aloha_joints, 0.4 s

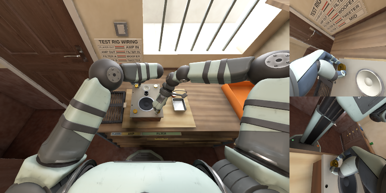R joints 123 25 45 107 26 -50 -135, 381 -79 124, 0 1 -100, -74 67 0, 10, tips 12 25 104, 13 56 105, 6 37 53, -8 35 47. L joints 115 -17 42 65 75 -16 35, 574 58 125, -1 1 -100, -62 -78 0, 11, tips 12 -23 104, 13 -54 105, 5 -38 53, -9 -36 47. Torso joints 752. Base. Head 0 55. Camera 129 0 634, 57 0 -82, 0 -100 0
[2.010, -0.296, 0.739, 1.139, 1.310, -0.277, 0.620, 0.13, 0.012, -0.023, 0.104, 0.013, -0.054, 0.105, 0.005, -0.038, 0.053, -0.009, -0.036, 0.047, 2.141, 0.437, 0.782, 1.860, 0.457, -0.874, -2.356, 0.12, 0.012, 0.025, 0.104, 0.013, 0.056, 0.105, 0.006, 0.037, 0.053, -0.008, 0.035, 0.047, 0.752, 0.000, 0.000, 0.000, 0.002, 0.960]

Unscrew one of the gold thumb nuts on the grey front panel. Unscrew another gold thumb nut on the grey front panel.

[2.028, -0.269, 0.754, 1.194, 1.277, -0.245, 0.609, 0.12, 0.012, -0.022, 0.104, 0.013, -0.056, 0.105, 0.005, -0.038, 0.053, -0.009, -0.036, 0.047, 2.136, 0.464, 0.792, 1.880, 0.454, -0.840, -2.311, 0.11, 0.012, 0.024, 0.104, 0.012, 0.057, 0.105, 0.006, 0.037, 0.052, -0.008, 0.036, 0.048, 0.753, 0.000, 0.000, 0.000, 0.002, 0.959]
